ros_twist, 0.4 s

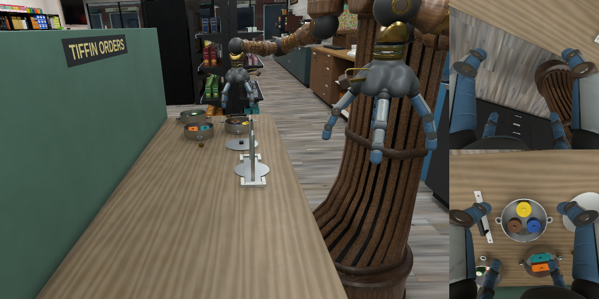R 447 -434 162, 0 0 -100, 89 46 0, 179, tips 0 -99 179, 100 0 179, 0 100 179, -99 0 179. L 378 538 278, 0 0 -100, 79 -61 0, 195, tips 0 110 179, 110 0 179, 0 -110 179, -110 0 179. Base. Camera 863 1109 537, -19 -91 -38, -97 23 -5

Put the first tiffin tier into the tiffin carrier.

right_twist: {linear: {x: -0.003, y: 0.001, z: -0.074}, angular: {x: 0.00, y: 0.00, z: 0.00}}
right_gripper: {position: 0.179}
right_thumb: {thumb_x: 0.000, thumb_y: 0.000, thumb_z: 0.000}
right_index: {index_x: 0.000, index_y: 0.000, index_z: 0.000}
right_middle: {middle_x: 0.000, middle_y: 0.000, middle_z: 0.000}
right_ring: {ring_x: 0.000, ring_y: 0.000, ring_z: 0.000}
left_twist: {linear: {x: -0.001, y: 0.000, z: 0.000}, angular: {x: 0.00, y: 0.00, z: 0.00}}
left_gripper: {position: 0.195}
left_thumb: {thumb_x: 0.000, thumb_y: 0.000, thumb_z: 0.000}
left_index: {index_x: 0.000, index_y: 0.000, index_z: 0.000}
left_middle: {middle_x: 0.000, middle_y: 0.000, middle_z: 0.000}
left_ring: {ring_x: 0.000, ring_y: 0.000, ring_z: 0.000}
cmd_vel: {linear: {x: 0.000, y: 0.000}, angular: {z: 0.000}}
